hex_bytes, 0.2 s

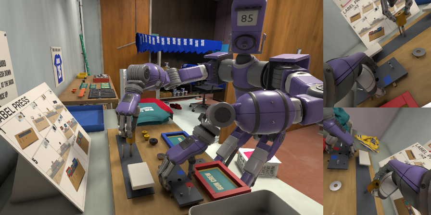R -100 273 597, 0 100 -1, -30 -1 -95, 23, tips 16 27 124, 24 66 125, 6 65 125, -11 43 55. L 58 351 458, -1 100 0, 95 1 30, 63, tips 16 -8 125, 21 -86 125, 4 -86 125, -13 -86 122. Base. Camera 390, 1 29 96, 100 -3 0

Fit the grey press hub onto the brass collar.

7FF800839800800800E9480080080080080080080080080080080080080080080080080080080B800800800800800800800800800800800800800800800
